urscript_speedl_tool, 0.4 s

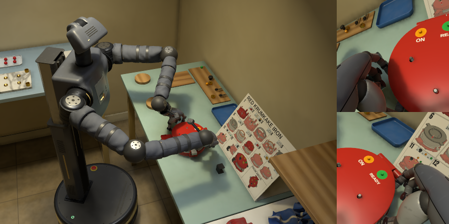R 209 1227 1169, -27 93 26, 72 2 69, 36, tips 12 12 124, 14 83 125, 6 44 72, -10 40 64, -21 40 58. L 88 1235 1294, 4 100 -6, -72 -1 -69, 36, tips 18 -12 113, 17 -82 115, 7 -43 74, -10 -40 66, -21 -39 59. Base. Camera 1295, 2 66 75, 100 -4 0

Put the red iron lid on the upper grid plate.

speedl(in_tool([-0.012, -0.003, -0.055, 0.00, 0.00, 0.00]), a=5) # right
rq_move(142) # right
set_thumb([0.002, -0.012, 0.000]) # right
set_index([0.002, 0.013, 0.000]) # right
set_middle([0.000, 0.000, 0.005]) # right
set_ring([0.000, 0.000, 0.007]) # right
set_little([-0.001, -0.003, 0.002]) # right
speedl(in_tool([-0.032, -0.006, -0.062, 0.00, 0.00, 0.03]), a=5) # left
rq_move(149) # left
set_thumb([-0.015, 0.008, 0.008]) # left
set_index([-0.006, -0.009, 0.005]) # left
set_middle([0.000, 0.000, 0.000]) # left
set_ring([0.000, 0.000, 0.000]) # left
set_little([0.000, 0.000, 0.000]) # left
set_base([0.000, 0.000, 0.000])
